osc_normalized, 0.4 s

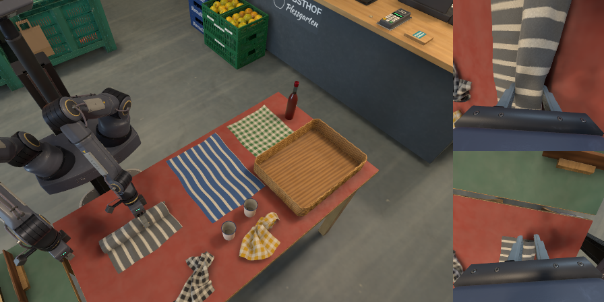R 508 -236 171, 0 0 -100, -97 -25 0, 22. L 493 37 33, 39 -1 -92, -92 1 -39, 51. Base. Camera 1118 1 1216, -47 36 -80, 62 78 -1

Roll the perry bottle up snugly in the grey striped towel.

[0.000, -0.004, -0.001, 0.000, 0.000, 0.000, 0.60, 0.021, -0.003, 0.028, 0.017, 0.340, -0.003, 0.25, 0.000, 0.000, 0.000]
